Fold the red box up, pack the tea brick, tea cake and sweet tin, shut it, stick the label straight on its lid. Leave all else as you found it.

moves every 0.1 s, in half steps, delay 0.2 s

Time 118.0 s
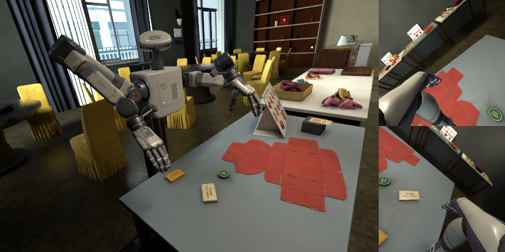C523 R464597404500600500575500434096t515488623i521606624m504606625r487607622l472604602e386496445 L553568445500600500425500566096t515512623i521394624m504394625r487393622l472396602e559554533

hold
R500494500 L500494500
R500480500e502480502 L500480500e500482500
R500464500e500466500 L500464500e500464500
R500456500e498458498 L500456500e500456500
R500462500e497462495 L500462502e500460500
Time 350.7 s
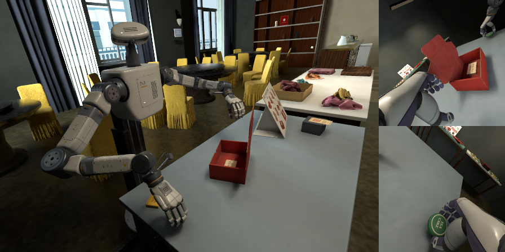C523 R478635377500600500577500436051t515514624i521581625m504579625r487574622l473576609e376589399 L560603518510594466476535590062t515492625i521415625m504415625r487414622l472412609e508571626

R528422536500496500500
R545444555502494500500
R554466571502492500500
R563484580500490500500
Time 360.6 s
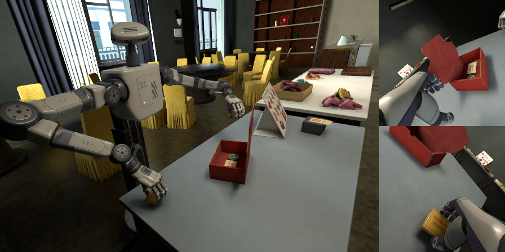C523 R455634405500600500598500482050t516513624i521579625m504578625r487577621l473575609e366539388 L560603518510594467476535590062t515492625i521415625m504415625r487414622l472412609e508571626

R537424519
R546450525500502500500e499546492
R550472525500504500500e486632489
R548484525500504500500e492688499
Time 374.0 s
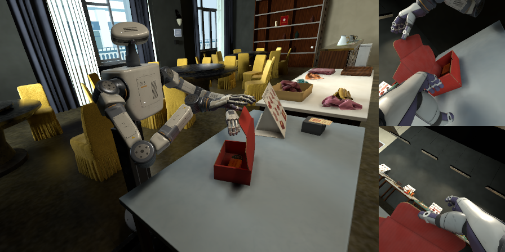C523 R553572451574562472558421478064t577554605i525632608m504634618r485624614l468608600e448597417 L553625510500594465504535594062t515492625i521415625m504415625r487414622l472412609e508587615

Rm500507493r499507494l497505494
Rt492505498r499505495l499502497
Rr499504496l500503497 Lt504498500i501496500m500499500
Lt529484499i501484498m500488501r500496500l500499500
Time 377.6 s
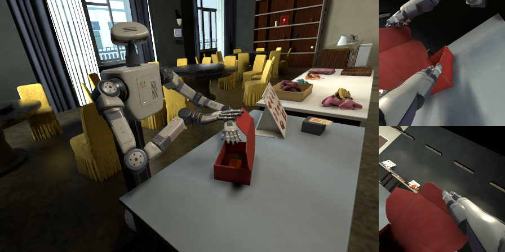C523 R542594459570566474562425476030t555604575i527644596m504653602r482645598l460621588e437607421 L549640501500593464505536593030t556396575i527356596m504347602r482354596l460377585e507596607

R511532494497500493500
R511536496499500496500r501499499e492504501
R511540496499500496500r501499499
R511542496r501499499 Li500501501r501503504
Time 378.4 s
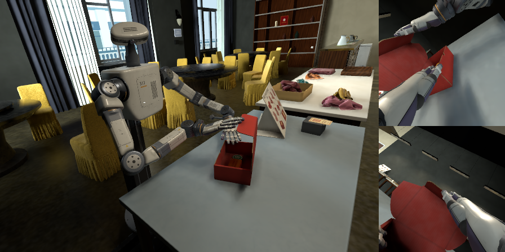C523 R545605458576558471554419479030t555604575i527644596m504653602r483646597l460621587e432610423 L549640501500593464505536593029t556396575i527357597m504347602r482353595l460377585e507596607

Rr500502495 Lr501504504
R505512497r500503494 L502510502r501504505
R509524496500498500500i500498502r500503494 L503520507
R514534492498498498500i500497503r500503493 L503526509
R518540491498500498500i500497504r500503494 Lm500501502
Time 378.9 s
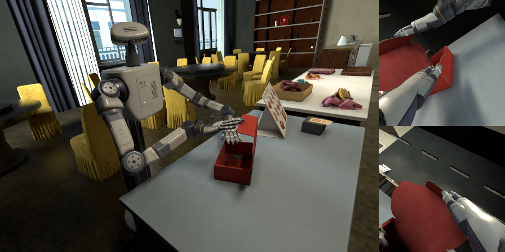C523 R545605458576558471554419479030t555604575i527645595m504653602r482647595l460621587e432610423 L549640501500593464505536593029t556396575i527357597m504347602r482355597l460377585e507597607

R524540490500500498500r499503493 L501520506m500501502r500507509
R530538489499500496500r500500499e511500506 Li499503503r500508510
R530534489497500493500i499496504r500498502e515498507 Li499503504r500510511
R530532489497500493500i499496505 Li499503504
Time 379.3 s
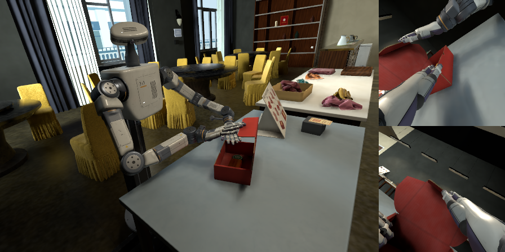C523 R547611457578555471552417481031t555604575i527645595m504654601r482649592l460622587e431612424 L549641501500593463505537593031t556396575i527355594m504345600r483352593l460377585e506597607

R524528490499500496500m501499501r500498503 Lr500511511
R515516495i500496504r500499501 Li499504505m501503503
Ri500498502m500499501l500502497 Lm501503504r500510511
Ri500498502r500500499 Lr500509510
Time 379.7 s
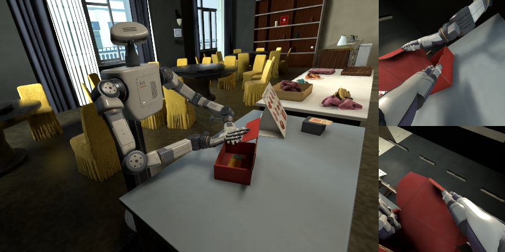C523 R553617454581550470546413483030t555604575i527644597m504654601r483646597l460622587e434611426 L549641501500593462506538592031t556396575i527355595m504345600r482353595l460377585e506597607

Ri499497503m500499501 Li500504505
Ri499497503r500499500 Lm501502502r500510511
Rr500499501
Li500505505r500511511
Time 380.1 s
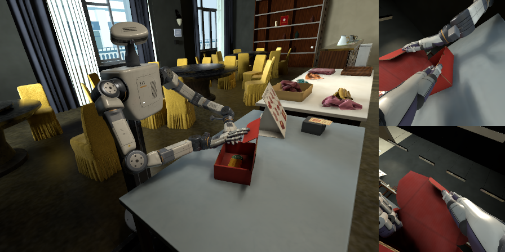C523 R553618454581549470546413483030t555604575i527643597m505654601r483646596l461622587e434611426 L549641501500592462506538592031t556396575i527355596m504345601r482354596l460377585e506597607

Rm500499502 Lm500503503r500511512
R496496501501500504500 Lr500512512
R476480508503500509500r500499501
R463462514506500513500m499500500r500500501 L503512517i499504504
R463450514505500515500m500499500e489494480 L508490532508498503500r500512512
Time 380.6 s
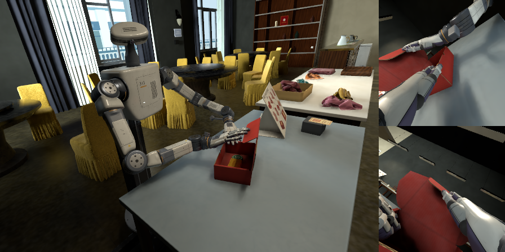C523 R553617454581550470547413483029t555604575i527643597m505654602r483645597l461622587e434612426 L549641501500592462506538592029t556396575i527357597m504347603r482353596l460377585e506597607

R471444513505500515500i499498502m500500499e501488482 L516468546507496505500i500502503
R478446510505500515500l499501498e508488487 L520452546504494509500i500498499m500498499
R476440510506500511500i499499501m500501499r500500499e510488490 L523444541499490514500i501497497m500498498r501507506
R470430509505500507500i500502499l499500500e510488488 L525448533496484524500i500497497r500499500
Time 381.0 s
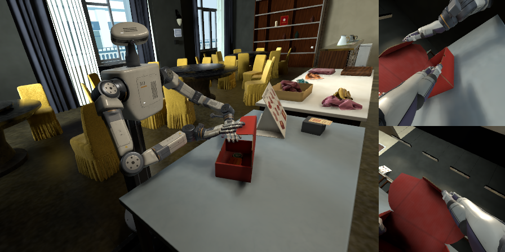C523 R545608457576559472555419480028t555604575i527641599m504652603r483645598l461622587e431611422 L550638506500593464504536593026t556396575i526361601m504349604r483362604l460377585e506594611

R469428501509498504500i500503498r500500499l500500499e507486485 L524456523493478529500r500493494
R477444480521496506500i501502498e496484475 L525462517492476531500i500499499m500501500r499489489
R486462463533494508500i501501498e488482467 L526466515492476533500i500499498m500497496
R491472458537494509500i501502497l499504495e484480467 L526466515492478531500
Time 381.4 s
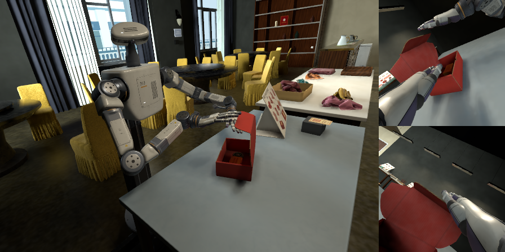C523 R539594459572564475560424476029t555604575i526643598m504653602r483645597l460621588e433608420 L555627513490591461488538592028t556396575i527356597m504350606r483363606l460377585e507588616

R493476458537494509500i500502497l499504495e482480466 L524466514494478531500i500500499
R493478458537494509500e480478466 L522466514492478531500i500501501
R494480456537494509500e480478466 L523466510492478531500
R496480457537494509500i500502497e480476466 L521468506492478531500
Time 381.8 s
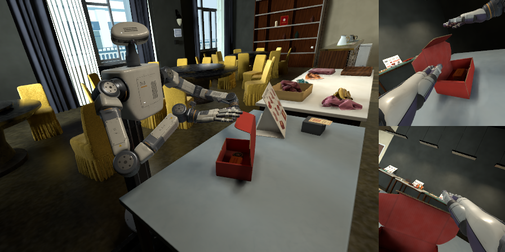C523 R536588451569573496566436461029t555604575i527642599m504653602r483645597l460621588e430604413 L560619516476585453464537586028t556396575i527356596m504350606r482355598l460377585e507585617

R498482455537494509500e479474468 L522466502492478531500
R500486455537494509500e477474469 L521466498493478529500
R500488453537496509500e477476471 L519466493493476529500
R502490454537496509500 L518468489492476531500
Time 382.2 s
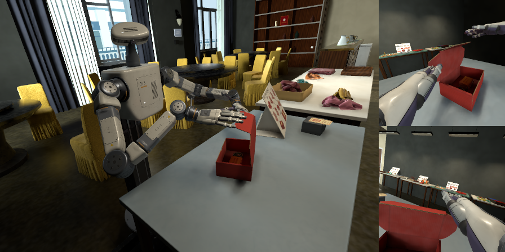C523 R535584443563575520572453449028t555604575i526641600m504653602r483645597l460620588e425599405 L564611517466575444443531576028t556396575i527357597m504350606r482355598l460377585e508583619

R504492454537494509500 L517468485492478531500
R507494452537494509500 L518468479492478531500
R509496451537494509500 L517468475492478531500
R513500452537494509500 L515468472492478531500
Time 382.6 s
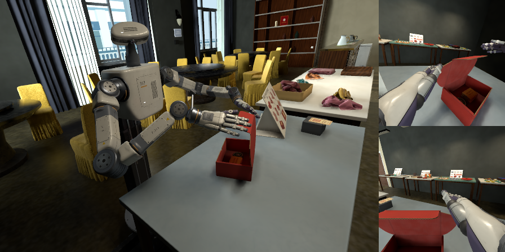C523 R536581434557570542576473441028t555604575i526641600m504653602r483645597l460620588e421594400 L568604515461563433425520563028t556396575i527357597m504350606r482355598l460377585e510580619

R513502450537494509500 L514466470492476531500
R513502450537494507500 L514466468493476529500
R515504450537494509500 L514466468493478529500
R515506452537496509500 L516466468492478531500
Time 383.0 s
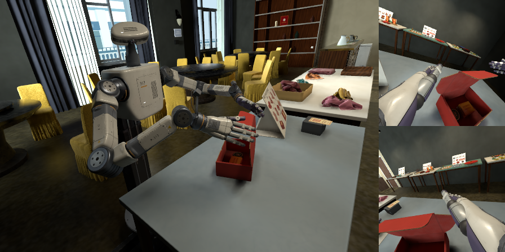C523 R538580425550560562580495440028t555604575i526641600m504653602r483645597l460620588e419590396 L571596509459550424413504549028t556396575i527357597m504350606r482355598l460377585e513577617

R515506452537496509500 L516466468492476531500
R515506452535494508500 L514468470492476531500
R515504452537494509500 L512466470492476531500
R514504454537494509500 L512466468492478531500e521482485
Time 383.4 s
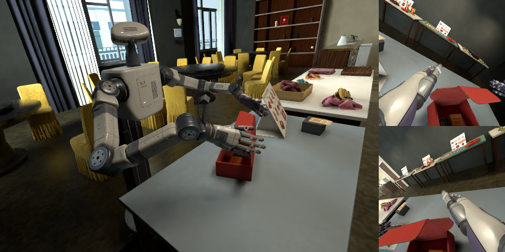C523 R541581415545543579582516445028t555604575i526641600m504653602r483645597l460620588e422589396 L575589501463537415407486534028t556396575i527357597m504350606r482355598l460377585e517574615

R513504462529496507500 L511472474493482525500e519486485
R508504479516498503500 L507486485496490513500e510492492
Le502498498
hold
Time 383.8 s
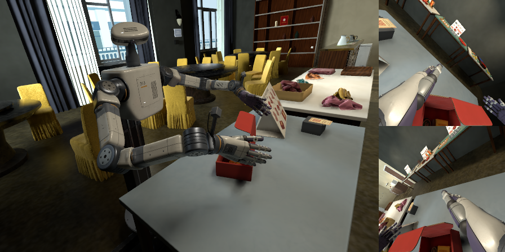C523 R544581405539524589583533455028t555604575i526641600m504653602r483645597l460620588e429588398 L577581495470525408408467521028t556396575i527357597m504350606r482355598l460377585e521571612

hold
R500500500
R502502502 L502502498500498500500
R522510524505506497500 L511512486494492501500
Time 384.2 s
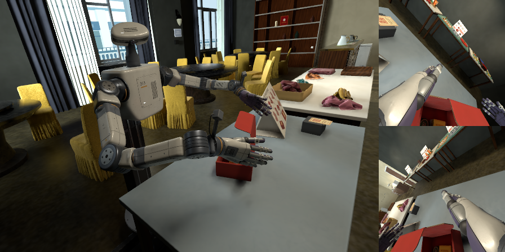C523 R544581405538522590583534456028t555604575i526641600m504653602r483645597l460620588e429588398 L577581494471524407408466520028t556396575i527357597m504350606r482355598l460377585e522570612

R546520551511514494500 L518522469483484503500
R559526566514518490500 L522530459479480502500
R559524566514518488500 L520528457481480503500
R548520559512514492500 L507518461487486502500
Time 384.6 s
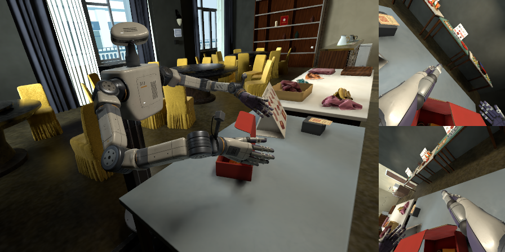C523 R548583410543518588582534453028t555604575i526641600m504653602r483645597l460620588e431591401 L580583491477518405407466516028t556396575i527357597m504350606r482355598l460377585e522573609

R531512552507508495500 L494508468494492501500
R518504546503504496500 L487502471
R509502538 L486502475
R497502530 L482500485
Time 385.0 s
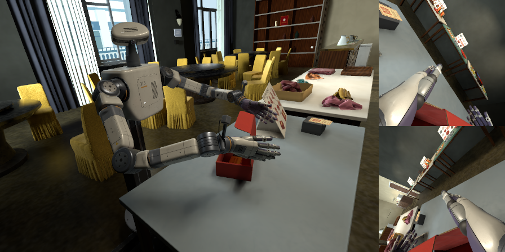C523 R559587423552508585579533448028t555604575i526641600m504653602r483645597l460620588e435598409 L582586483486509401406466510028t556396575i527357597m504350606r482355598l460377585e522582602

R482502521 L474502497
R473502515500502502500e471506491 L468502506l500499499
R471504515500504502500l500503496e467506492 L466504508500496498500
R477506516498510502500l500503495 L471504503504490499500
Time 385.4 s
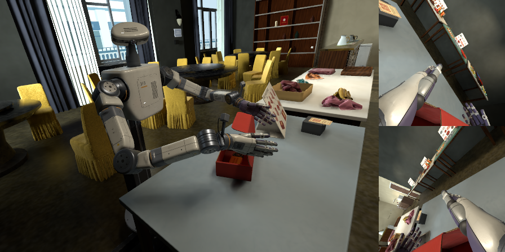C523 R559587429553508584579533448028t555604575i526641600m504653602r483645597l460620588e434600410 L578587479487509401406466509028t556396575i527357597m504350606r482355598l460377585e520586600

R483508515496516501500l500503495 L478506498506484499500l501501501
R489508516494520501500l499503495 L483506495507480497500l501501500
R493508519493522503500l499502495 L481508491505478497500l500501500
R494506523493522503500l499502495 L478506486504478499500
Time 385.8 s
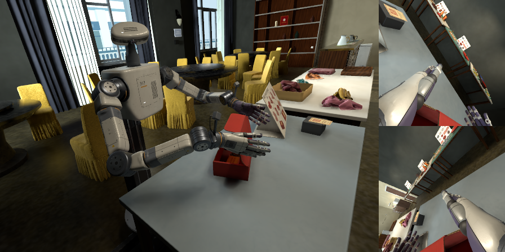C523 R554588431559510580574533441028t555604575i526641600m504653602r483645597l461621587e428602409 L573588481494512401406467502028t556396575i527357597m504350606r482355598l460376585e515592601

R495504528496520501500l500499498 L477506482504480499500l500501501
R497504530498514500500l500501497 L477504480502486498500
R497504530 L476504477500492500500
R494504531502504500500l500501499 L474504477l500501501e490520476
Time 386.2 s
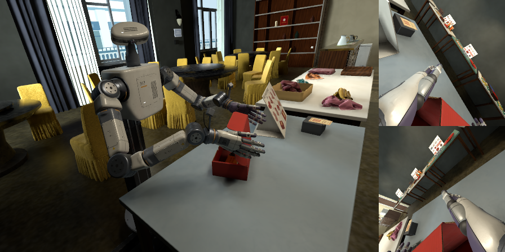C523 R552590434570516569564530429028t555604575i526641600m504653602r483645597l460623583e426607415 L569590480509517402406470486028t556396575i527357597m504350606r482355598l460377584e509602594

R494506533 L472504477l500501501e492516478
R498506534500502500500l500500501 L476504475500498500500l500501501e492516476
R502504533500502500500l500500501 L478502474
R505504527l500500502 L482502474
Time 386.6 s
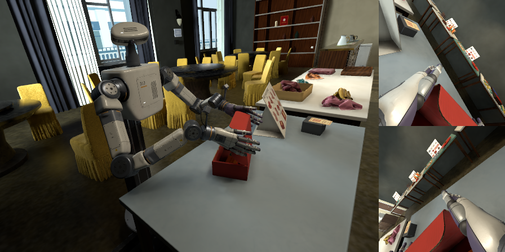C523 R550590441573517567561530426028t555604575i526641600m504653602r483645597l460624581e426612421 L564590476513518402406470482028t556396575i527357597m504350606r482355598l460378586e507606590

R506502523l500499502 L488502477l500500501
R505498519 L493500482
R504494513l500499501 L496496487
R503496507i500501498l499500500 L497496491498500502500l500499500
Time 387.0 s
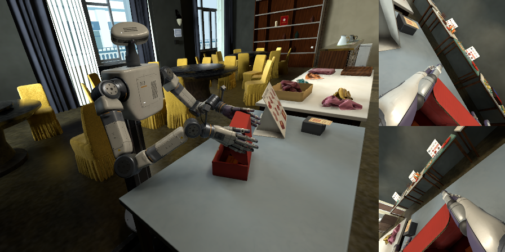C523 R551591446573517566560530426028t555604575i526641600m504653602r483645597l460624583e427614425 L561590471514518403406471481028t556396575i527357597m504350606r482355598l460379586e506609585

R503498507502500498500t501500499i501502497l500500501 L497498493
Ri501502496l500499502 L495500493498500500500m500497495
Ri501503496 L497500495m500497495l499500500
Ri501502496l501496505 Lm500497495
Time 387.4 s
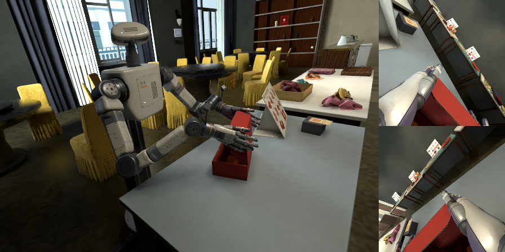C523 R551590447574517566560530426028t555604575i526641600m504653602r483645597l459625582e428614426 L560590470514518403407470481028t556396575i527357597m504349606r482355598l460376583e506610583

Rt499500500i501502495 Lm500497494l500501501
Rl501495506 Lm500497494
Ri500502497l501495506 Lm500499497
R493502507i500501500l501495506 L488504498t499499500m500499500l501502502
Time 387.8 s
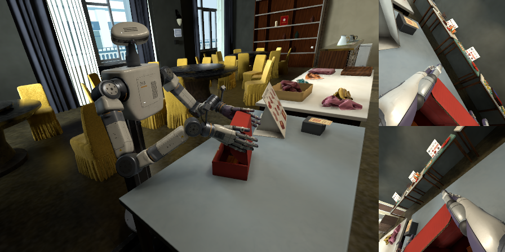C523 R551590447574517566560530425029t556604574i527643598m504653602r483645597l460625583e428614426 L560590470514518403406470481029t556396575i527357597m504347603r482355598l459375583e505610583

R484504511t501500500i499499503l501495506 L477506502m500500502l501503503
R475508516i500498502 L471508505m500501502l501504504
R471510517i500499501l500495506e471510505 L468510506498500502500l500503504
R469514517504500499500e467512504 L466516508
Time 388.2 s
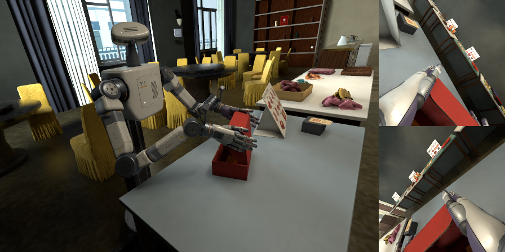C523 R550591448574517566560529425030t555604574i527645595m504653602r483645597l460624583e426615427 L559590471514518403406470481030t556396574i527357597m504345600r482355598l460375583e504611583

R469518517 L464518508l499503504
R468522519 L462522507t501500500l499505506e472512517
R466524518l498495505 L462524509l498505506e468510519
R466530518l497495505 L462530509495502503500l498506506e464514520
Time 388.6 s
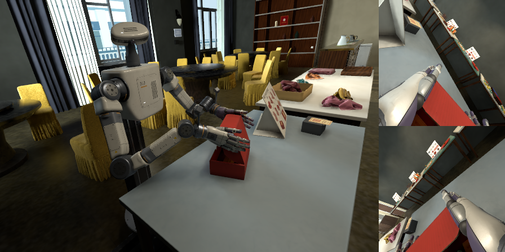C523 R543593450574516565559529425030t556604574i527644597m504653602r483645597l462624585e419617428 L552593473515518403406471480029t555396574i527357597m504347602r482355598l461375583e499613586

R466534518506498499500 L462534507t501500500l497506506e458516519
R471536517l496495505 L464536506l497506506e458514517
R473534515 L469534505l497506506e461510515
R479532513506500501500 L475530504t501500500e467510512
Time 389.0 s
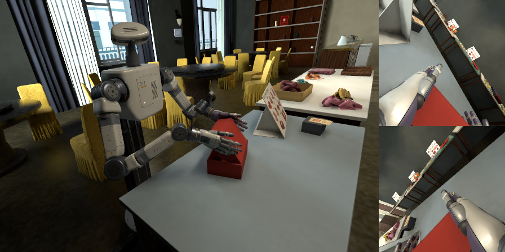C523 R536598453574516565559529425030t556604574i527644597m504653602r483645597l462623585e411620430 L545598476515517403407470480029t556396574i527357597m504347602r482355598l462376584e492615591

R484528509l497495504 L480526500495500503500t499500500e472508509
R490522508 L486522499l498505505
R493518507 L488518498t497499500
R497512506l499496503 L492512499t498499500l499504504
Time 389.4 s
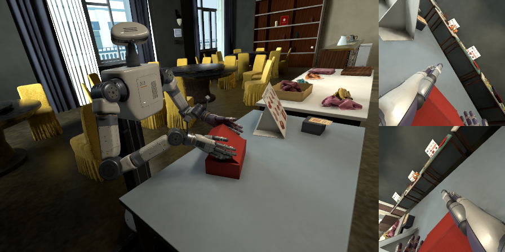C523 R531604455575515565559530425030t556604574i527644597m504653602r483645597l459622586e404621433 L540604478515517403407470480030t558397574i527357597m504347602r484355597l460378585e485617593

Rr498499502l500497503 Lt498499500
Lt501500500r497502502l500503503
Rr497498503
Rl501497503 Ll501502502
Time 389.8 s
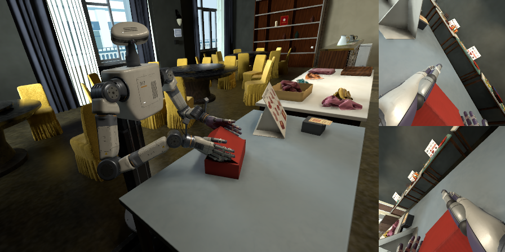C523 R530606456575515565559530425030t556604574i527644597m504653602r484646596l459621586e402622434 L539606478516516403407470480029t555396574i527357597m504347602r484354596l459379587e483618594

Rr497498502l501498503 Lt501501500r497503503
Rr497497503
Lt499500500r497503504
R501504504 Lt499500500
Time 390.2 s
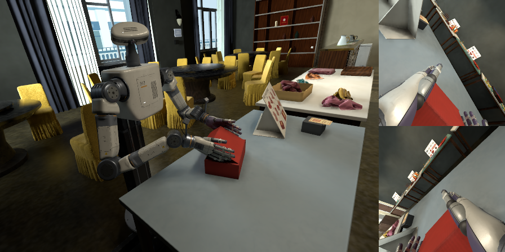C523 R530606456575515565559530425030t556604574i527644597m504653602r483646596l460622586e402622434 L539606478516516403407470480029t556396574i527357597m504347602r483354596l460379587e483618594

Rr497497504l501498502 Lr497504504
Rr497496504 Lr497503504l500502502
Rr497497504l500498501 Lr497504504l501501502
Rr497496504l500499501 Lr498504505
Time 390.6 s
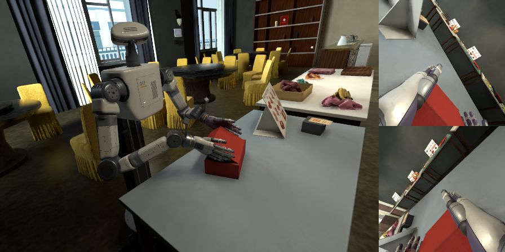C523 R530607456575515565559530425030t556604574i527644597m504653602r483646596l460622586e402622434 L539606478516516403407470480029t555396574i527357597m504347602r482354596l460379587e483618594

Rr496497503 Lr499503503l500501501
Lr499504504
Rr496496504 Lr499503503
Rr498495505 Lr500505505
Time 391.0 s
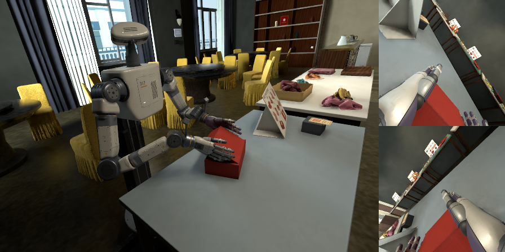C523 R530607456575515565559530425030t556604574i527644597m504653602r482646596l460622585e402622434 L539607478516516403407470480029t555396574i527357597m504347602r481354596l461378586e483618594

Ll499501501
R503500505r499495506 L499498494r501505506
R508490501r500495506 L503490492r501505506
R512482500l499499501 L508482491
R516480499r500494506 L512478490r501506507
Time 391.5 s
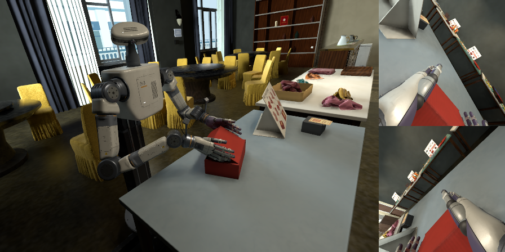C523 R530607456575515565559530425030t556604574i527644597m504653602r481646596l461622586e402622434 L539606478516516403407470480029t555396574i527357597m504347602r481354596l460377585e483618594

R515480497r501494506 L514478492
R508484489 L512484502498504500500
R500490480r503494506 L512490514t498499500r502506506
R492494466 L515494531t500499500l500501501
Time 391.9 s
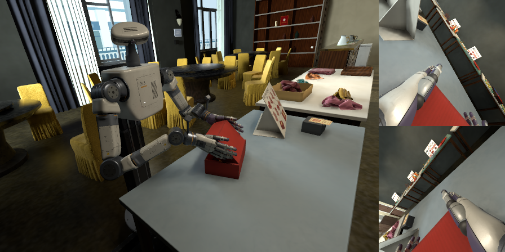C523 R532603454575515565559531425030t556604574i527644597m504653602r480645597l460622585e406621433 L541603477516516403407469480029t555396574i527357597m504347602r481354597l460377585e487617592

R484492452r502496504l500501500 L518492546r502504503e513470553
R478478439500498500500r501503498l500501499 L524476559t501500500r500497497l500499499e522456567
R476466433498496502500r500504496 L524460561506504499500r500495495
R472464428493488503500r500505495e469428399 L517454544516512499500
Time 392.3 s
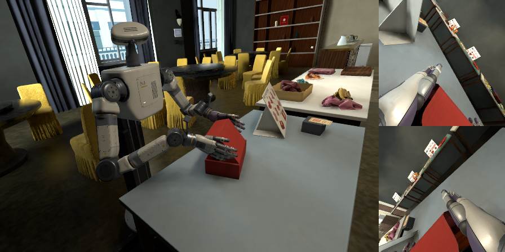C523 R531601448574514565559531426030t556604574i527644597m504653602r482639603l460622586e404618426 L544601483514516402407469481029t555396574i527357597m504347602r483361603l460378586e489613599

R472470428489478506500e468404384 L508454524527518497500
R476478433486472510500e475392392 L503460507531520497500r500499499
R478486441484470511500e483396412 L498468498531520497500
R481490446484470511500 L495470493531520497500
